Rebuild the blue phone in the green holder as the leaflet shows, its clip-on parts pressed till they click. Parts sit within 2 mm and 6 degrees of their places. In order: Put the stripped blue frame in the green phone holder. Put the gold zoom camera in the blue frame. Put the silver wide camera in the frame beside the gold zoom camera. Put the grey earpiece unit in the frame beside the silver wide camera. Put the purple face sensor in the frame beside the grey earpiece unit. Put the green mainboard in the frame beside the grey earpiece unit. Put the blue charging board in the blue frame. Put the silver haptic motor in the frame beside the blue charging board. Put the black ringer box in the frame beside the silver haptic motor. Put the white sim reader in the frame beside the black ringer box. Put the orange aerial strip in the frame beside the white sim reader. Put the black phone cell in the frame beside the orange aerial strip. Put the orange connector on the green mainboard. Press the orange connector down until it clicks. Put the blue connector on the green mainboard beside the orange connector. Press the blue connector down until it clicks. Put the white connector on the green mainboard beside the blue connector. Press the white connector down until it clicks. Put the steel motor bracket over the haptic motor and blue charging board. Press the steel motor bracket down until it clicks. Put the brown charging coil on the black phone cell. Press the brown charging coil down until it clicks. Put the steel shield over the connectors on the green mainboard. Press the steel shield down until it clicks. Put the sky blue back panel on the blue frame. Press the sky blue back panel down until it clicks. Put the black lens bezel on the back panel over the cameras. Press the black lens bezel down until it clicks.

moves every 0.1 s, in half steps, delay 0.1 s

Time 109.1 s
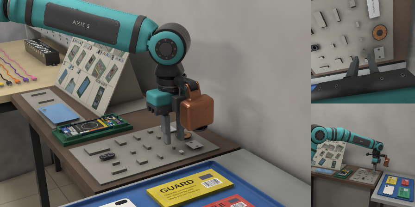C520 R504617507500600500588500547026

R507506490
hold
hold
hold
R498502500500492500500
R498508498500488500500
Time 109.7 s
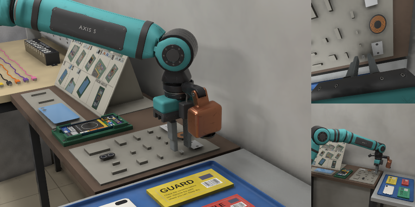C520 R506619505500600500588500547026

R498510498500488500500
R498508498
R498504500
hold
R498500502
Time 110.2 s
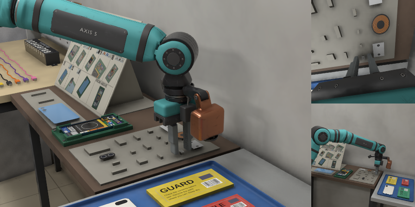C520 R507621504500600500585500552026

R496498500500500500482
R496498500
hold
R498498500500500498497
hold
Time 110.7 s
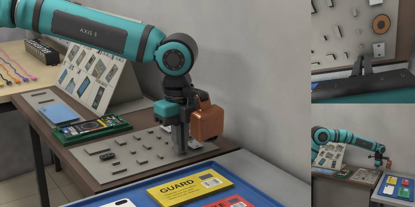C520 R506621504500600500585500552007

hold
hold
hold
R498490500
R496482504
R483472515
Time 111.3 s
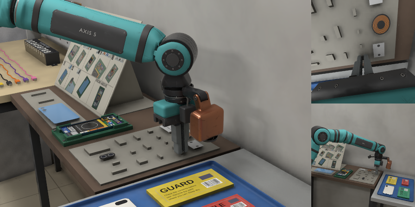C520 R506621504500600500585500552007

R468468530
R445468555
R423472576500502500500
R408478593500504500500
R402482598
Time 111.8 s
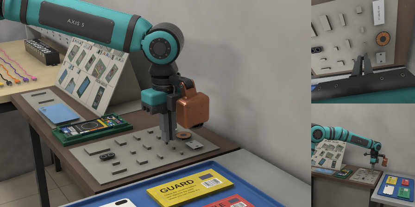C520 R498616513500600500585500552007

R400486600500504500500
R400490600500504500500
R400494600500506500500
R402498598
R404502597502504502500
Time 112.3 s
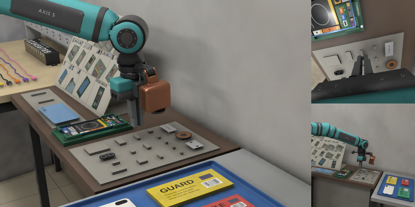C520 R479614533501600499587500549007

R411506589502504502500
R428512574
R447516555
R468516532
R483514515
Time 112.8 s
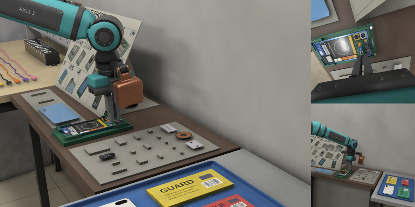C520 R464617549500600500588500547007

R492508504
hold
hold
R498498500
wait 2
R498500500
R498502500
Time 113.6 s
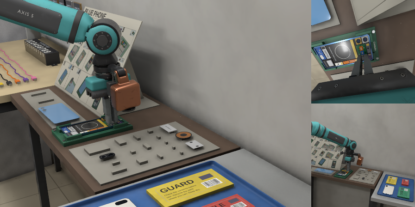C520 R462619550500600500588500547007

R498504500
R498504500500500500504
hold
hold
hold
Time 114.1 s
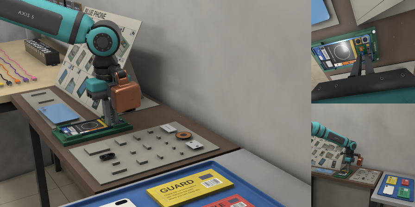C520 R462620550500600500588500547011

hold
R498494502
R498492502500500498489
hold
R496494500
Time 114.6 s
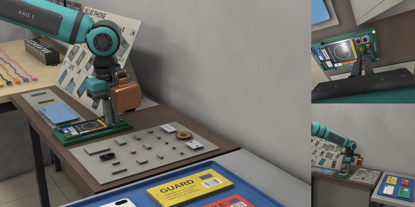C520 R463619550500600500588500547000

hold
hold
R498500500
R498506500
R498510500
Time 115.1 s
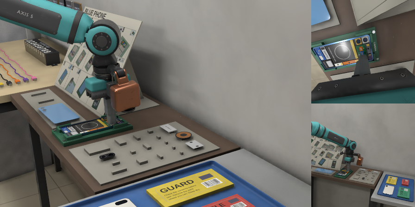C520 R462619550500600500588500547000

R498512500
R498516500
R498518500
R498520500
hold
hold
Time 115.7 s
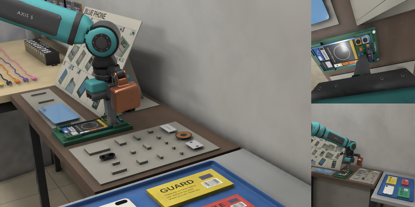C520 R462620550501600500588499547000

R498508500
R496498500
R496490500
R498484500
R506476494
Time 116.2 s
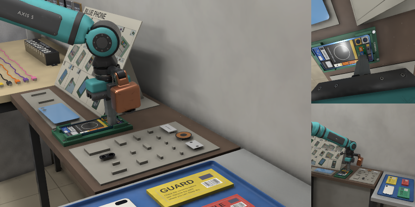C520 R462620550500600500588500547000

R519470483500500500537
R546470465
R571472446
R592478433
R601482424
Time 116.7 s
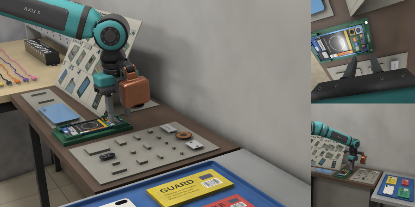C520 R470615544500600500588500547037

R605488420
R605494420
R607498420
R605502420
R607504420
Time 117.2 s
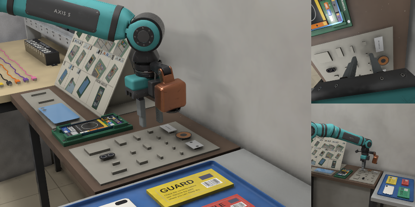C520 R492613529500600501588500547037

R605508422
R598514428
R586518435
R565522450
R544522467
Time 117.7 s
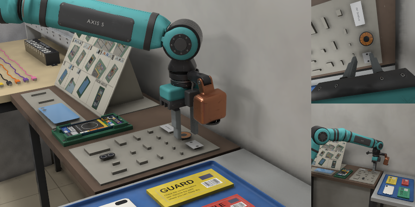C520 R512616514500600501588500547037

R523516483
hold
hold
hold
R498502498
R498508498
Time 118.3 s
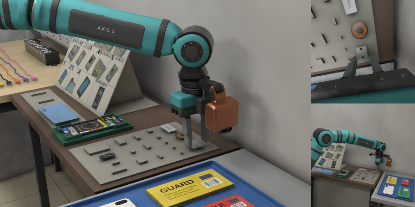C520 R516619511500600500588500547037

R498512500
R498512500
hold
R498504500
hold
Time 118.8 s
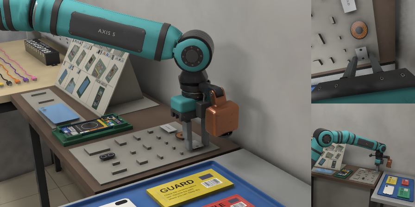C520 R516621511500600500588500547037

R498498500500500500490
hold
hold
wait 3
R496490500
R494482502
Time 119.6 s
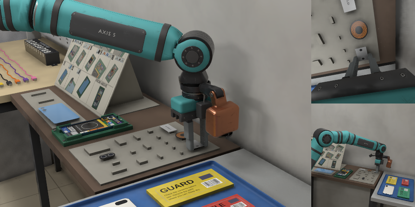C520 R516622511500600500588500547029

R477474509
R457470517
R422470529
R395472540
R375478547
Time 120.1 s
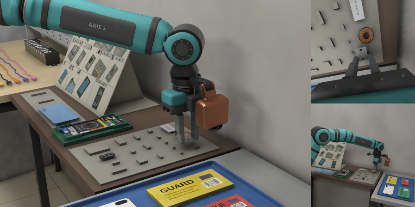C520 R509618513500600500588500547029

R369482550
R367486550
R367488550
R365490550
R365492552
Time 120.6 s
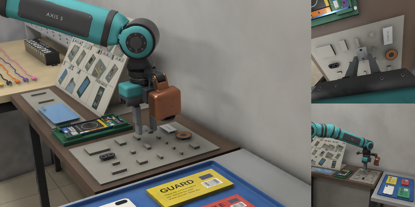C520 R484615523500600500588500547029

R365494552
R365496552
R365498552
R367500550
R371502550
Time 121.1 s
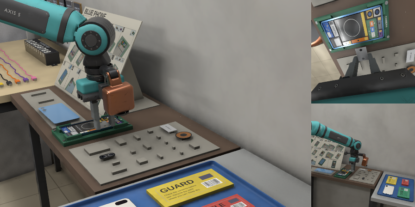C520 R457614534500600500588500547029

R379506547
R400510538
R424514528
R455516515
R478516507
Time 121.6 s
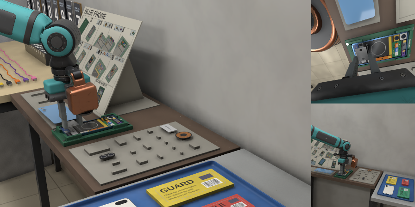C520 R436617542500600500588500547029

hold
hold
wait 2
R498498500
R498500500
R498502502
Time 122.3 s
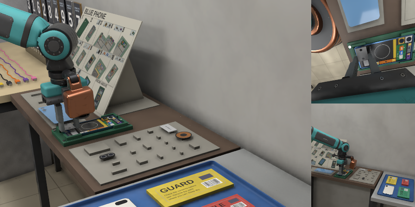C520 R435618542500600500588500547029

R496502502500500500504
hold
hold
R498498500
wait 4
R494494508
R489494513500500500467
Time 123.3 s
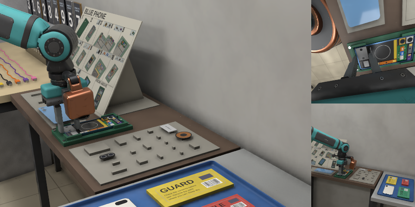C520 R435619542500600500588500547033

R489494513
hold
R496496504
R498498502
R498502502
R498508500
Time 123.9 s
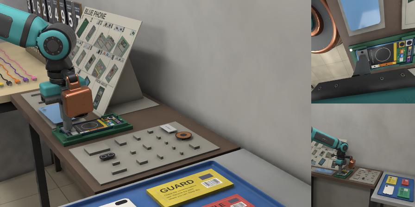C520 R434619544499600500588500547000

R498514500
R498516500
R498520500
R498526500
hold
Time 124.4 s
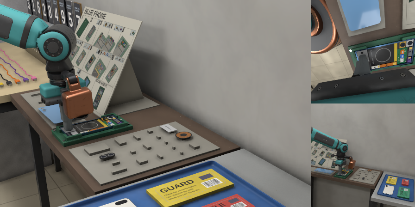C520 R434620544500600500588500547000

R498524500500500500500
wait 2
R498510500
R498498500
R498492500
R500486500
R512476497
R531470492500500500540
